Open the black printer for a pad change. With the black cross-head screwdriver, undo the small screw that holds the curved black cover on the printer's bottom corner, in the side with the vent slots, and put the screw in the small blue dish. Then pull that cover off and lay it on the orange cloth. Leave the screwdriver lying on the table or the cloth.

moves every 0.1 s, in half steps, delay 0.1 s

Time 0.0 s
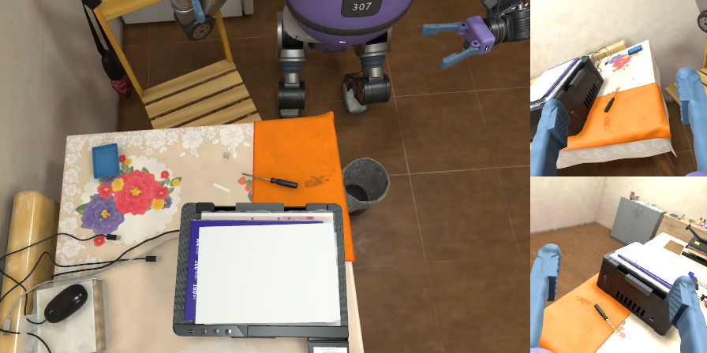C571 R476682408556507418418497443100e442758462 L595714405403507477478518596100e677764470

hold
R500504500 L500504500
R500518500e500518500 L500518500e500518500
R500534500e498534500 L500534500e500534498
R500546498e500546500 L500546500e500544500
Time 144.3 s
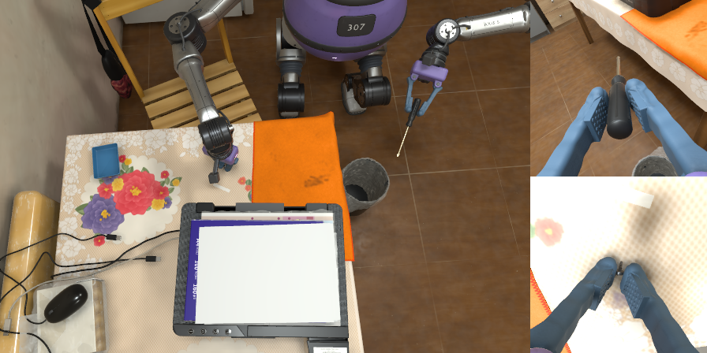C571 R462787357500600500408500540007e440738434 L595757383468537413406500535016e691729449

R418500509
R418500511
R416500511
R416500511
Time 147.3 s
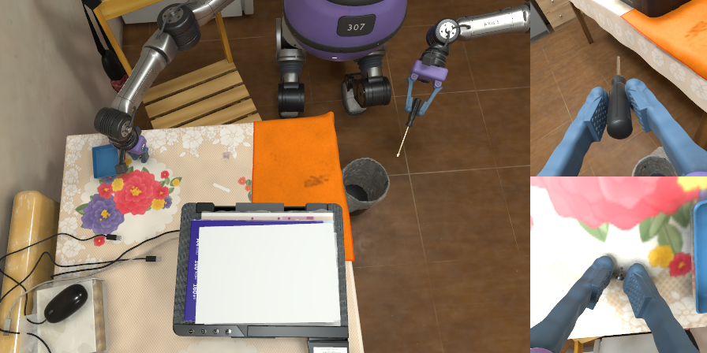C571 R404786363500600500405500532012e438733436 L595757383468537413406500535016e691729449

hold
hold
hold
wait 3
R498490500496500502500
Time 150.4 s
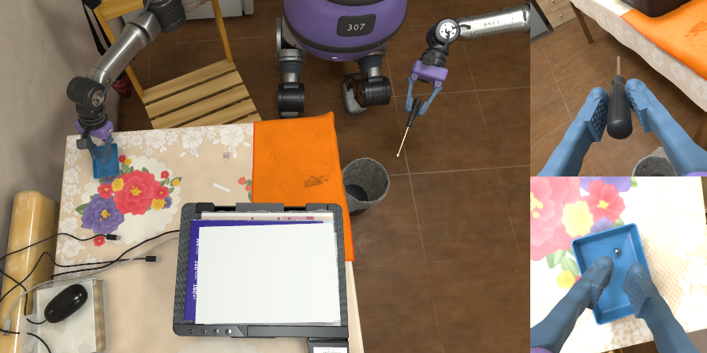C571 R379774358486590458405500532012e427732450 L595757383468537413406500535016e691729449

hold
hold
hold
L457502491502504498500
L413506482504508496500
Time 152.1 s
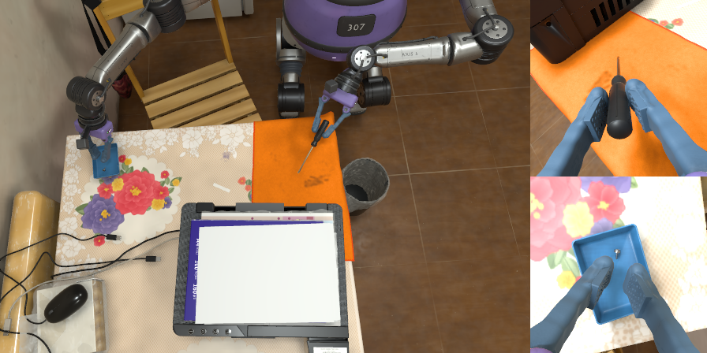C571 R380774358486590458405500532012e427732450 L527761369454551428416501554016e629727419

L417516486502506500500
L429520490502506500500
L440526493
L450530498
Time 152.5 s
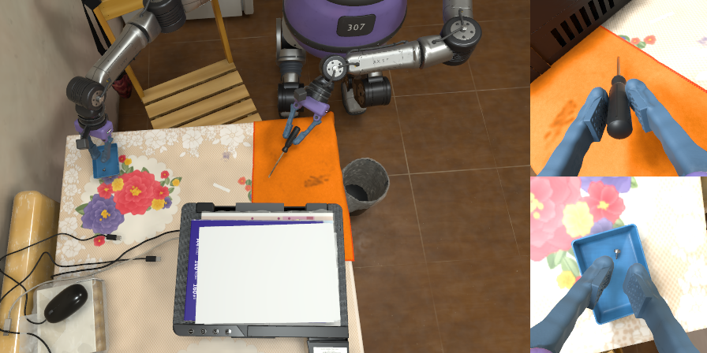C571 R380774358486590458405500532012e427732450 L511765366451553431418500558016e616729420

L470524501
L492518499
L506520503502500498500
L509524509507500495500
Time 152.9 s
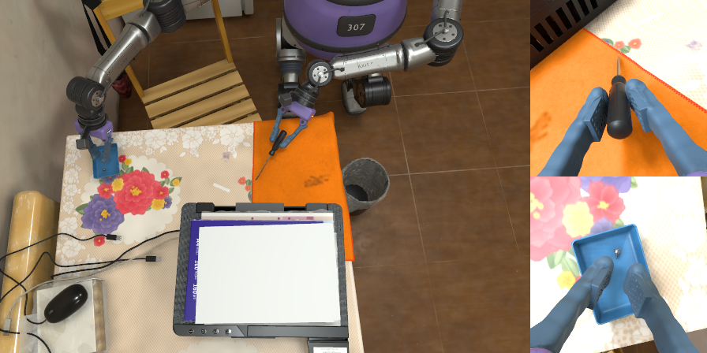C571 R380774358486590458405500532012e427732450 L504770366451553431419500558016e609732422

L509530511509500493500
L509532511511500491500
L507532509513500491500
L505530509513500491500
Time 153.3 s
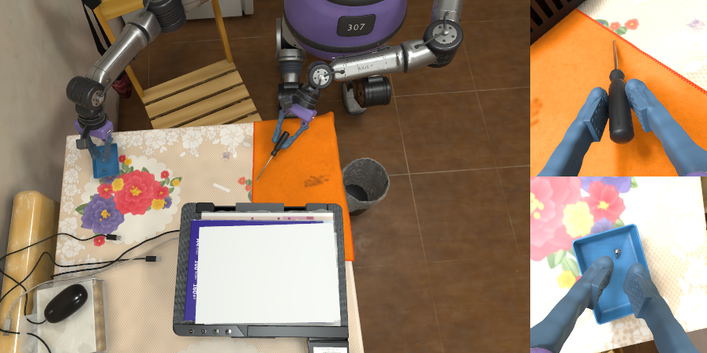C571 R380774358486590458405500532012e427732450 L506777369453560435419500558016e609734422

L503528506511500493500
L502524504507500495500
L502520502504500496500
L502514500502500498510
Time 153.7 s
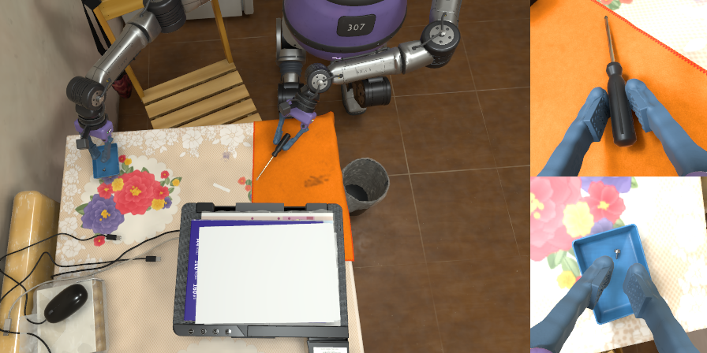C571 R380774358486590458405500532012e427732450 L506782370456566439419500558016e608735422

L502508500502500498505
hold
L500500500500500500500
hold
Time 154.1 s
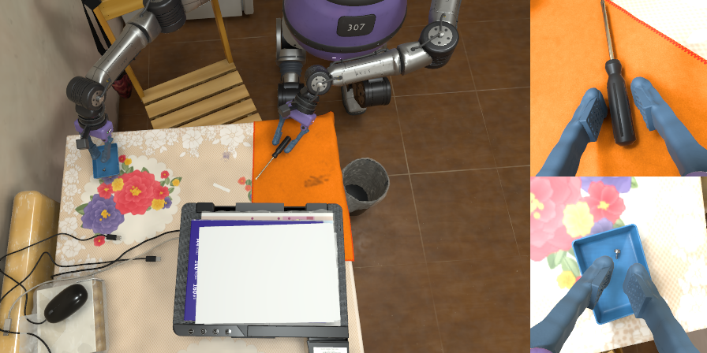C571 R380774358486590458405500532012e427732450 L507784370457567440419500558022e608735422

hold
L500500500500500500511
hold
hold
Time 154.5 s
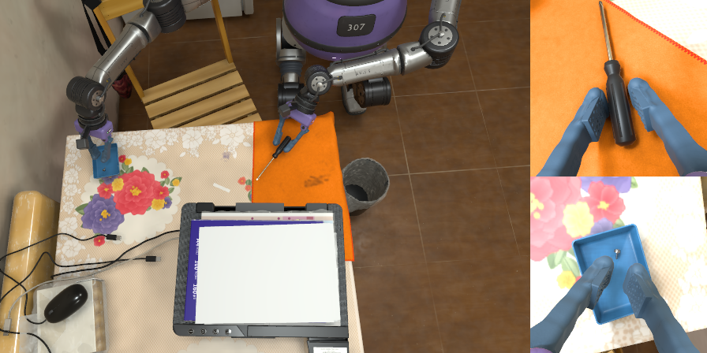C571 R380774358486590458405500532012e427732450 L507784370457567440419500558024e608735422

hold
L500498500
L500486502
L502470504
L505450507500500500503
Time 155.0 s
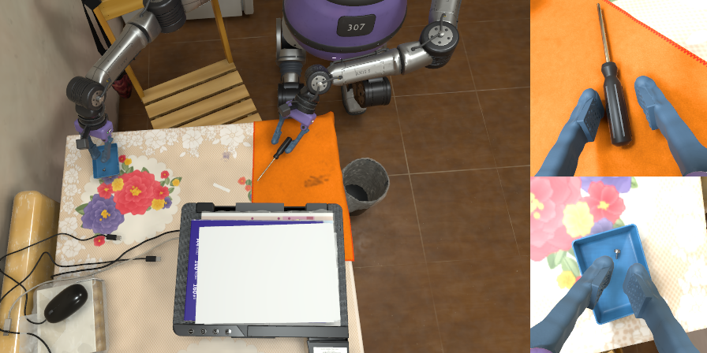C571 R380774358486590458405500532012e427732450 L507783370457567440419500558032e608735422

L507440507
L503458506
hold
hold
